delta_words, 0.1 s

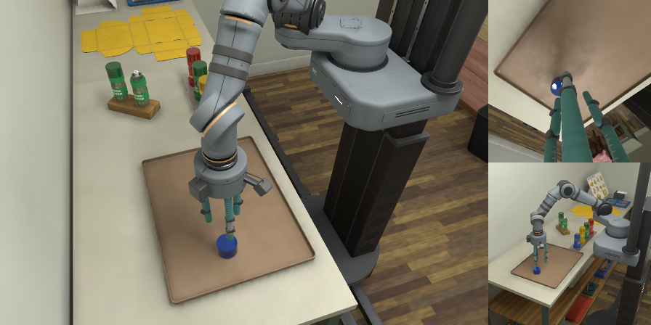R -44 685 490, 0 100 2, -31 -1 95, 61. Base. Camera 766, 0 71 70, 100 0 0

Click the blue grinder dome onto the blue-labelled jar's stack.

R right 2 down 16 near 25 tipnear 1 B500500500
